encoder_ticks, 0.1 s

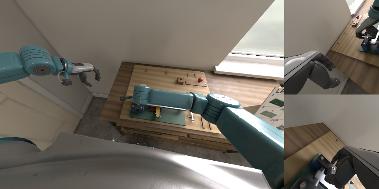R joints 62 4 -89 97 19 -93 89, 428 66 77, -1 0 -100, 100 1 -1, 5, tips 17 32 107, 18 61 107, 7 43 74. L joints 100 88 -105 131 63 -48 33, 411 321 199, 0 0 -100, -94 34 0, 33, tips 15 -23 124, 23 -70 126, 7 -71 126. Torso joints 326. Base. Camera 130 13 587, 53 9 -85, 17 -99 0
2755,2091,1038,3152,2266,990,3064,5,17,32,107,18,61,107,7,43,74,3186,3045,851,3541,2764,1498,2423,33,15,-23,124,23,-70,126,7,-71,126,326,0,0,2048

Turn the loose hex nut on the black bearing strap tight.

2749,2137,1040,3203,2262,983,3065,5,17,33,106,18,62,108,6,43,74,3186,3045,851,3540,2765,1499,2422,33,15,-22,124,23,-70,126,7,-71,126,326,0,0,2048
